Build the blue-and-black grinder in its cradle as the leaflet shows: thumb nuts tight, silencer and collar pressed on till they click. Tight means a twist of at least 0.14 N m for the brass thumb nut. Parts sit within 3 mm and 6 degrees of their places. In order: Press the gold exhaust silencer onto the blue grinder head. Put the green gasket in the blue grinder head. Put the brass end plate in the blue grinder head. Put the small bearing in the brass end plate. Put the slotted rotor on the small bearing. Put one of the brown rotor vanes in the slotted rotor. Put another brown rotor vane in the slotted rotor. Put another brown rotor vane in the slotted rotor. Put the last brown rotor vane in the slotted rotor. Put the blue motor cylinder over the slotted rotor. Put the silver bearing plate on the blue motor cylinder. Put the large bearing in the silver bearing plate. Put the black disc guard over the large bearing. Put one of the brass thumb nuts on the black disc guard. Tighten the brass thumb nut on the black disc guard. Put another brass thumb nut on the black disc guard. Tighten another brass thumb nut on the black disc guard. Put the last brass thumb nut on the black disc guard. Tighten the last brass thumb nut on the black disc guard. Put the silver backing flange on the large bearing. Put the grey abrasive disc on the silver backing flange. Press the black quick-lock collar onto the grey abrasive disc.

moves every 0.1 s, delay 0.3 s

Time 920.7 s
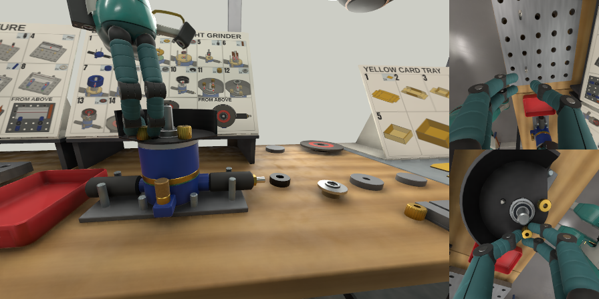C516 R470504301503600496556495417002t500490644i512514646m488503643e542458306 L376486281500600500507500600019t500519645i512482646m488482647e360442210 E494516

R502501500500519500500
hold
hold
Rt500520489i500479491m500495498
Rt500509496i500491497m500498499
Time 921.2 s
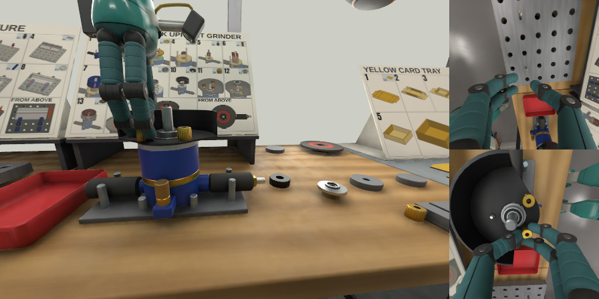C516 R470505301500600495515495401001t500490644i512514646m488503643e544457306 L376486281500600500507500600019t500519645i512482646m488482647e360442210 E494516

Rt500499500i500501500m500501500
Rt500498500i500502500m500502500
Rt500497500i500503500m500503500
Rt500497500m500504500
Rt500497500
Ri500501500m500504501
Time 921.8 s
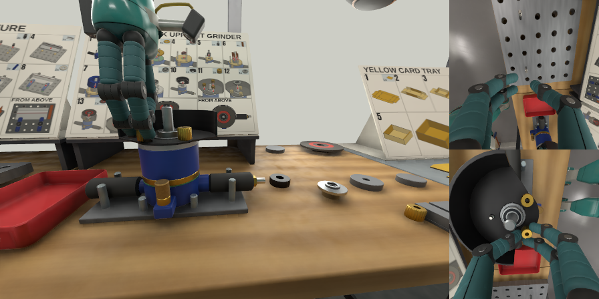C516 R470505301500600495514495401005t500489644i512517647m488504643e544457306 L376486281500600500507500600019t500519645i512482646m488482647e360442210 E494516

Rt500497501m500504501
Rm500504501
Rt500497501
R502497500500500499500i500499500m500503501
R502492500i500498500
R500489500t500499500
R500490501500499500500t500501500m500499500
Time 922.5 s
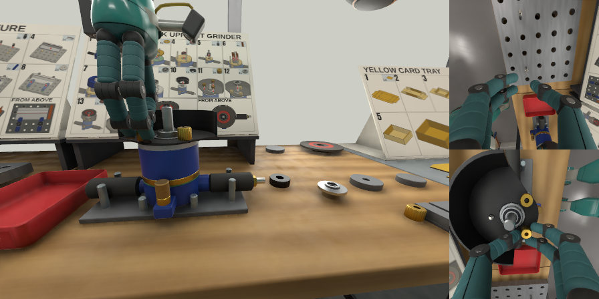C516 R470505301500600495513495401011t500486644i512519647m488509643e544457306 L376486281500600500507500600019t500519645i512482646m488482647e360442210 E494516

R499494500500488500500t500501500m500502500
R499498499500474500500t500499501m500504502
R498500499500467500500t500498501m500505502e495499499
R499500499500465500500
R500500499500465500500m500503501
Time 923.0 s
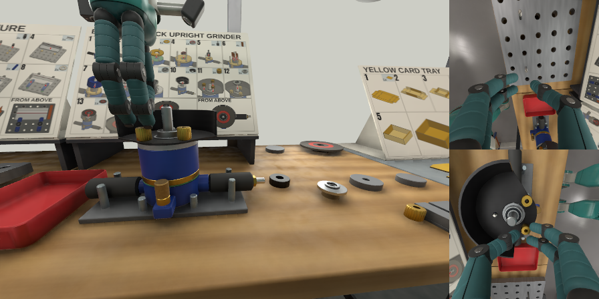C516 R470500301501600495520495402012t500485644i512517647m488511644e543455306 L376486281500600500507500600019t500519645i512482646m488482647e360442210 E494516

R500501498500466500500t500499500e499493499
R499501499500476500500e500487498
R500499500
hold
hold
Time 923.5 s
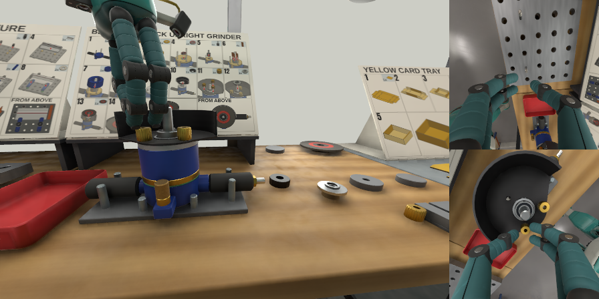C516 R470501300504600497575495434017t500483645i512517647m488516646e541454306 L376486281500600500507500600019t500519645i512482646m488482647e360442210 E494516

hold
R500504500
R501509500
R501511500
R501510501
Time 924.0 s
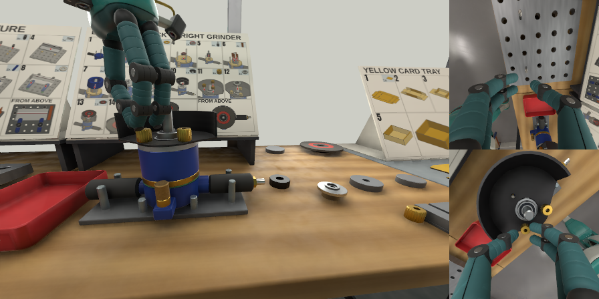C516 R470501300504600497580495441018t500482645i512517647m488517647e541453305 L376487281500600500507500600019t500519645i512482646m488482647e360442210 E494516

R500506500
hold
R500502500499500500500t500499501
hold
Rt500498501
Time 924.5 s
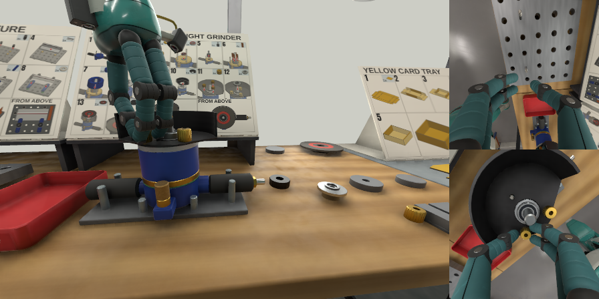C516 R470505300504600498580495440017t500483645i512517647m488517647e542455306 L376487281500600500507500600019t500519645i512482646m488482647e360442210 E494516

Rt500502501i500496500m500496500
Rt500504501i500495500m500495500
Ri500495500
Rt500505500i500499500m500495500
Rt500506500m500500499
hold
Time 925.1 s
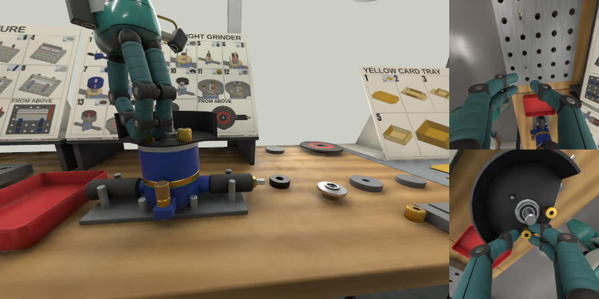C516 R470505300504600497580495440013t500485646i512515647m488514647e542455306 L376487281500600500507500600019t500519645i512482646m488482647e360442210 E494516

Rt500506498i500493498m500495498
Rt500515492i500484494m500485495
Rt500523486i500477490m500478491
Rt500525485i500477489m500478490
Rt500526485
Rm500481491
hold
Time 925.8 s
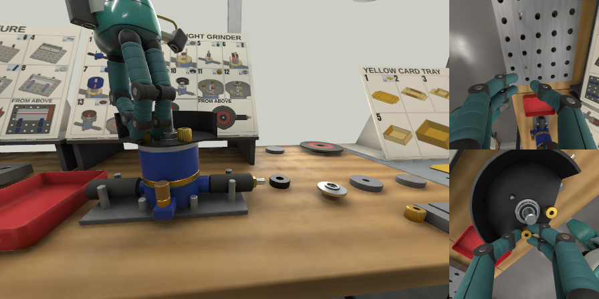C516 R470505300504600497580495441006t500489645i512513647m488510646e542455306 L376487281500600500507500600019t500519645i512482646m488482647e360442210 E494516

Rm500482492
hold
hold
R501502500500511500500
R501502500500522500500
R502502501500526500500
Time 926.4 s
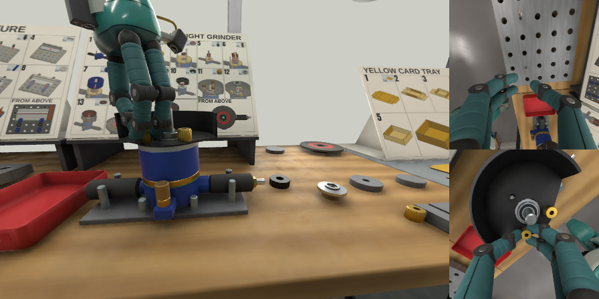C516 R470505300504600497580495441005t500489645i512512646m488509646e542455306 L376487281500600500507500600019t500519645i512482646m488482647e360442210 E494516

R502502501499527500500
R502502501499527499500e503496500
R502502500500527499500
R502502500500528499500
R502502500500526500500
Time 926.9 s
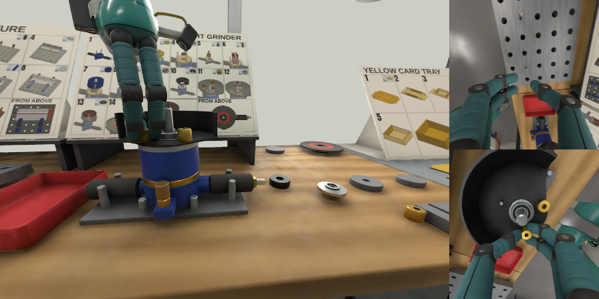C516 R470505301502600496555495417004t500489645i512512646m488509646e543455306 L376487281500600500507500600019t500519645i512482646m488482647e360442210 E494516

R502502500500516500500
hold
R501502499499502499500t500524486m500480490
hold
hold
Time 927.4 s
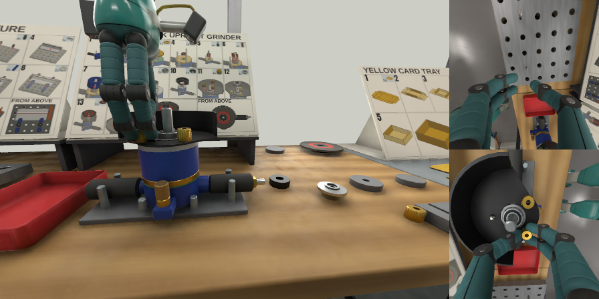C516 R471505301500600495516495401004t500490645i512511646m488510646e545454306 L376487281500600500507500600019t500519645i512482646m488482647e360442210 E494516

Rt500519490i500485493m500484492
Rt500507497i500495498m500494498
Rt500499500i500501500m500501500
Rt500498500i500502500m500502500
Rt500497500i500503500m500503500
Rt500496500i500504500m500504500
hold
R500502500500500500500t500496501
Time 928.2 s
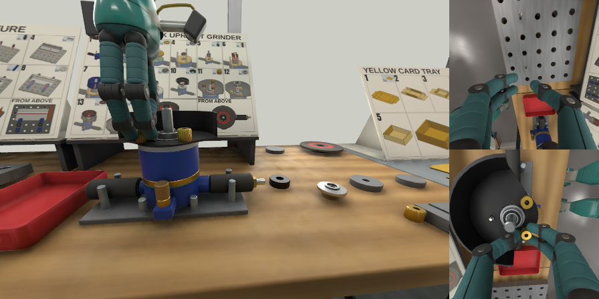C516 R471505301501600495514495401008t500487645i512513647m488512647e545454306 L376487281500600500507500600019t500519645i512482646m488482647e360442210 E494516

Ri500500499
Rt500496501
R500501500i500499500
R500496500t500495501
R500491501
R500490501t500499501i500501500m500501500
R499492500500498500500i500501500
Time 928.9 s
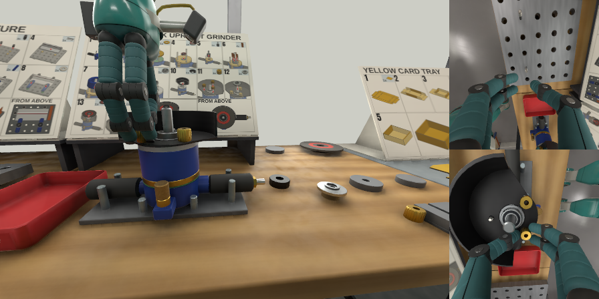C516 R471505301501600495513495401014t500485644i512516646m488516647e544454306 L376487281500600500507500600019t500519645i512482646m488482647e360442210 E494516

R499495499500486500500
R499498499500472500500
R499500499500466500500e496501500
R499500499500465500500
R499500498500465500500
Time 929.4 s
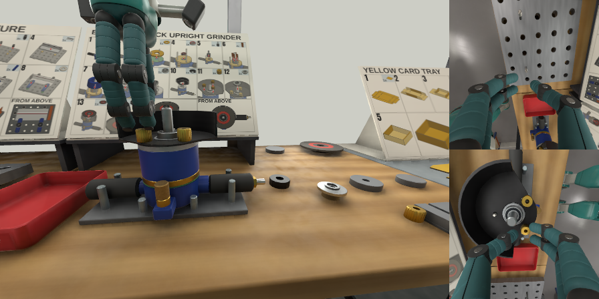C516 R471501301501600495522495403018t500482645i512516646m488517647e544452305 L376487281500600500507500600019t500519645i512482646m488482647e360442210 E494516

R499499498500467500500
R500501499500479500500
hold
R500500500
hold
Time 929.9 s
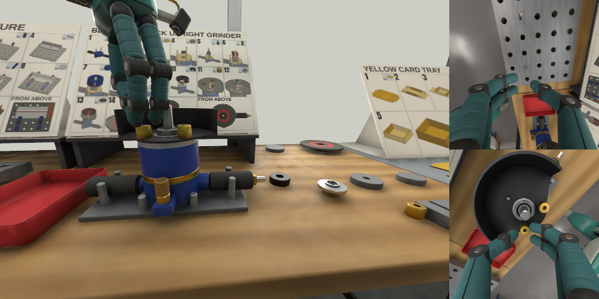C516 R470500300504600497576494436018t500482645i512516646m488517647e541453306 L376486281500600500507500600019t500519645i512482646m488482647e360442210 E494516

hold
R500504500
R500509501e500501500
R500511500
R500510500
R500507500
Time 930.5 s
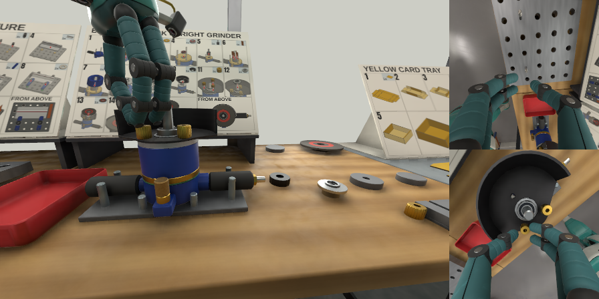C516 R470500300504600497580495441018t500482645i512516646m488517647e541453306 L376486281500600500507500600019t500519645i512482646m488482647e360442210 E494516

hold
hold
Rt500504500i500496500m500494499
hold
Rm500495500
Rt500504500i500501500m500496500
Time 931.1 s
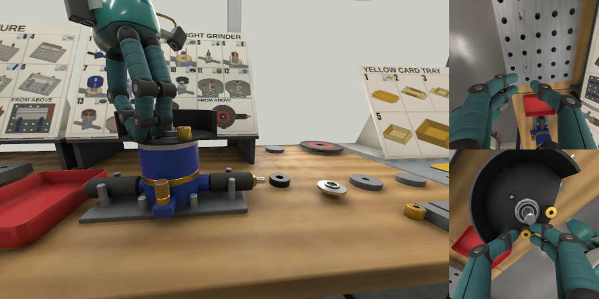C516 R470504300504600497580495440017t500483645i512516646m488517647e541455306 L376486281500600500507500600019t500519645i512482646m488482647e360442210 E494516

Rt500499500i500499500m500501500
Rt500509496i500492497m500493497
Rt500518491i500483493m500486493
Rt500525487i500477490m500480491
Rm500484492
Ri500478490m500488494
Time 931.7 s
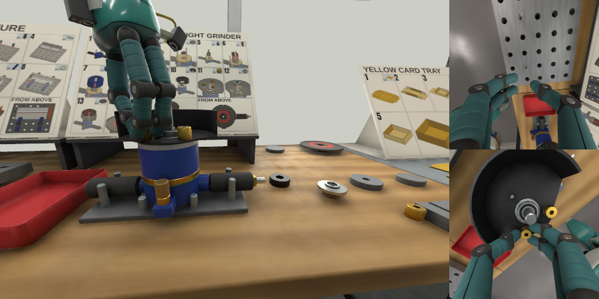C516 R470504300504600497580495441010t500487645i512515647m488512646e541455306 L376486281500600500507500600019t500519645i512482646m488482647e360442210 E494516

Rt500522487i500476489m500494497
Rt500522487i500475488m500501501
Rm500504503
R502501500500505500500
R502501501500516500500i500474488m500505504
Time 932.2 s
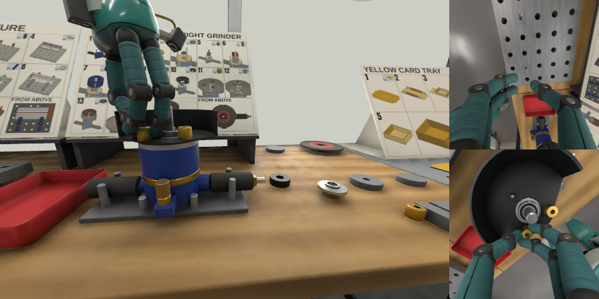C516 R470504300504600497580495440000t500490644i512515646m488498640e541455306 L376486281500600500507500600019t500519645i512482646m488482647e360442210 E494516

R502501501500524500500
R502501501500527500500
R502502501500527500500i500476488
R503502501500527500500i500477489
R503502501500527499500e504495500
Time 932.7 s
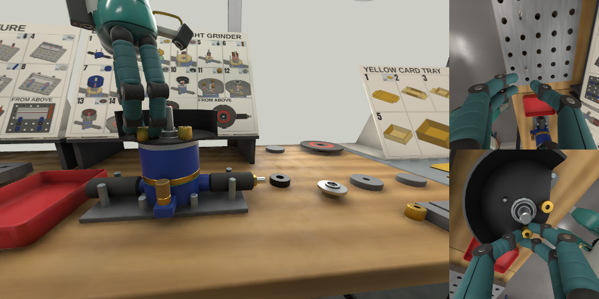C516 R470504301503600496563495422000t500490644i512514646m488499641e542455306 L376486281500600500507500600019t500519645i512482646m488482647e360442210 E494516

R503502500500527499500
R503502500500522500500i500475487m500501501
Ri500476488
Ri500474487m500499500
R501503499500501499500i500475487
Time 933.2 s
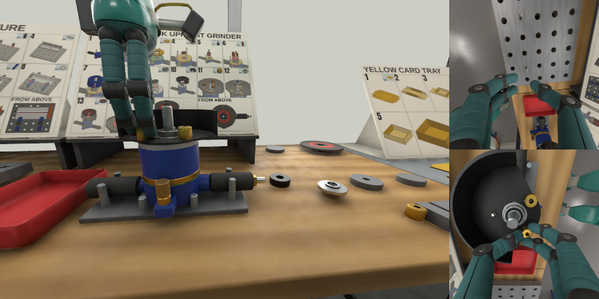C516 R470504301501600495523495403000t500491643i512514647m488502643e544453306 L376486281500600500507500600019t500519645i512482646m488482647e360442210 E494516

hold
Ri500476488m500499501
Rt500511494i500487495
Rt500501500i500500501m500500501
Rt500499500i500501500m500502500
Rt500498500i500503500m500504500
Rt500498499i500502499m500505500
hold
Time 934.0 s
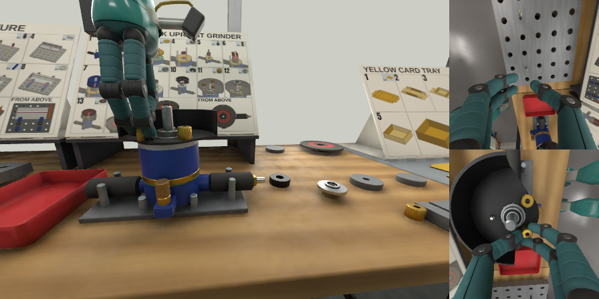C516 R470504301501600495513495401001t500490643i512515647m488502643e544453306 L376486281500600500507500600019t500519645i512482646m488482647e360442210 E494516

Rt500499500m500506502
Ri500501500
Rm500506502
Ri500501500m500506503
R502498500m500507503
R502493499
R502489499
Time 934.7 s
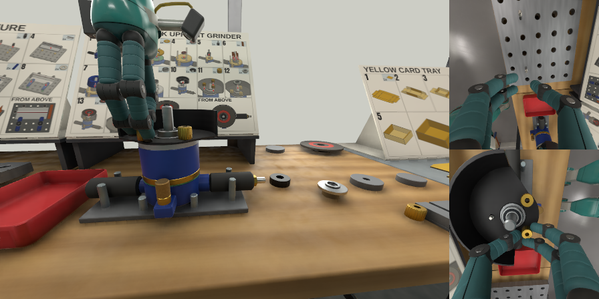C516 R470505301501600495513495401007t500487643i512518646m488504642e544454306 L376486281500600500507500600019t500519645i512482646m488482647e361442210 E494516

R501489500i500498500m500503501
R499493501500492500500
R498497500500478500500t500498501m500504501
R499499499500468500500t500497501m500505501
R499500498500465500500t500496501e497503500
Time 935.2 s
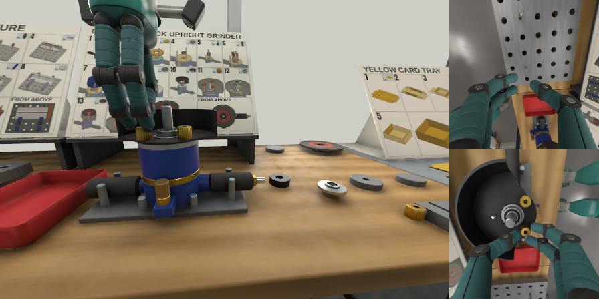C516 R471501301501600495513495401011t500487644i512519646m488510644e544452306 L376486281500600500507500600019t500519645i512482646m488482647e360442210 E494516

R499501498500465501500t500497501m500504501
R499500499500465500500
R500500499500473500500m500502501e496498499
R500500499500487500500
hold
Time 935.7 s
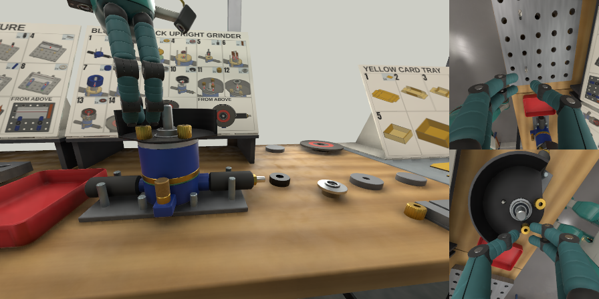C516 R470500300503600496563495423016t500483645i512517646m488515645e542453306 L376486281500600500507500600019t500519645i512482646m488482647e360442210 E494516

hold
hold
hold
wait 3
R501504501
R501509501
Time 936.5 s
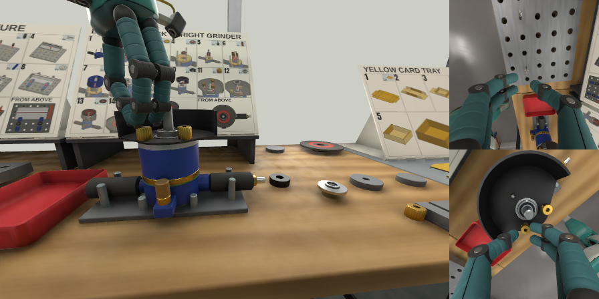C516 R470500300504600497580495440018t500482645i512517646m488517646e541453305 L376486281500600500507500600019t500519645i512482646m488482647e360442210 E494516

R501511501
R500510500
R500506500
hold
hold
Rt500504500i500495500m500496500
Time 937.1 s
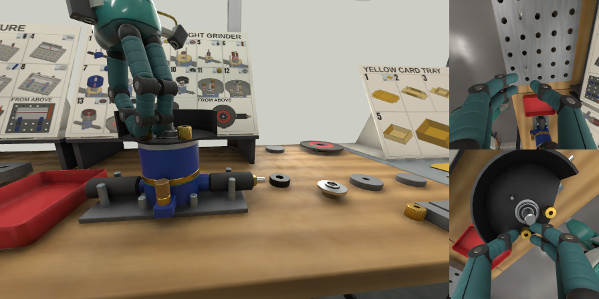C516 R470504300504600497580495440017t500483645i512517646m488517646e542455306 L376486281500600500507500600019t500519645i512482646m488482647e360442210 E494516

hold
Rm500496500
Rt500504501i500501500m500495500
Rt500499501i500501500m500495500
Rt500504499i500496499m500497499
Rt500513494i500486495m500489495
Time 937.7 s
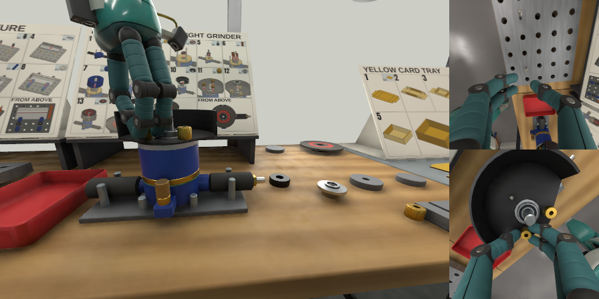C516 R470504300504600498580495440011t500486645i512514647m488514647e542455306 L376486281500600500507500600019t500519645i512482646m488482647e360442210 E494516

Rt500522488i500480492m500482491
Rt500524486i500480491m500480490
Rt500524486i500480491
hold
hold
R501501500499508500500
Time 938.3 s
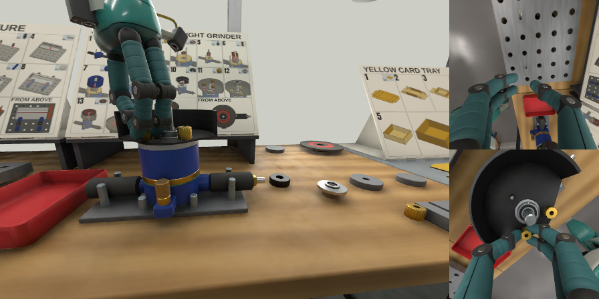C516 R470504300504600497580495440006t500489644i512512646m488511646e542455306 L376486281500600500507500600019t500519645i512482646m488482647e360442210 E494516

R501501500499517500500
R500501500500521500500
R500501500500522500500
R500501500500522500500
R500501500500521500500
R499501499500513500500
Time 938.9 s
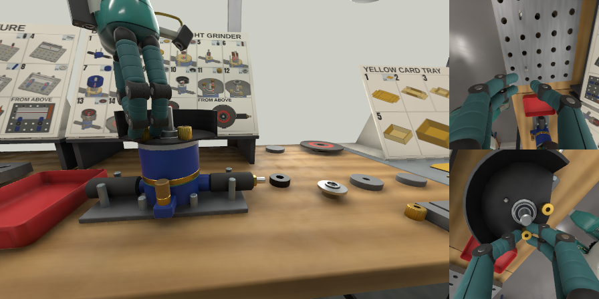C516 R470504301504600496570495428005t500489644i512511646m488510646e542455306 L376486281500600500507500600019t500519645i512482646m488482647e360442210 E494516

Rt500523487i500483492m500479490
hold
hold
R499501499500512500500
R499501499500524500500e504496500
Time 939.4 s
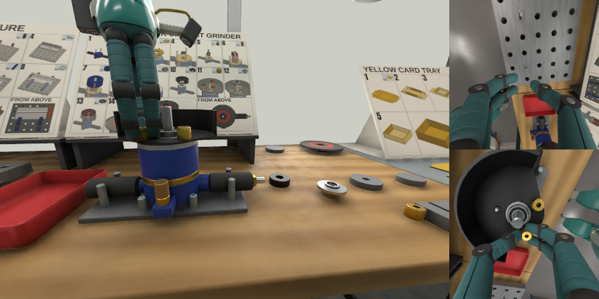C516 R471504301503600495544495410005t500489644i512510645m488512646e543455306 L376486281500600500507500600019t500519645i512482646m488482647e360442210 E494516

R499501500500528500500
R499501499500526500500i500486493m500477489
R499500499500517501500
Rt500522488i500488494m500476488
R498501499
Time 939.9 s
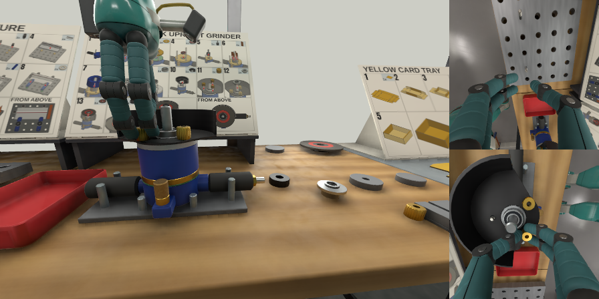C516 R471504301502600495518495402004t500490644i512508645m488513646e544454306 L376486281500600500507500600019t500519645i512482646m488482647e360442210 E494516

hold
Rt500517492i500492496m500480491
Rt500506498i500497499m500493498
Rt500499500i500501500m500501500
Rt500498500i500502500m500502500
Rt500497500i500503500m500502500
hold
Rt500497501i500503500
Rt500497501i500503500m500500499
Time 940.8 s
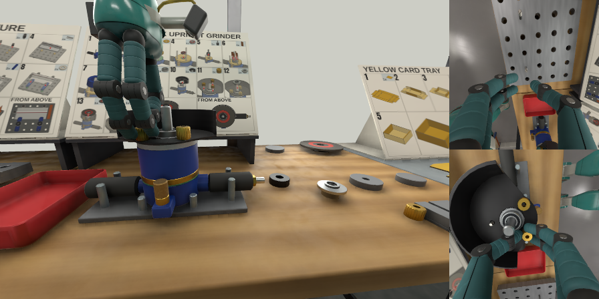C516 R471504301500600495503495400006t500489643i512508645m488517647e545454306 L376486281500600500507500600019t500519645i512482646m488482647e360442210 E494516

Rt500496501i500503500
hold
R498500499
R498495500t500497501
R498491500
R499489500t500501501
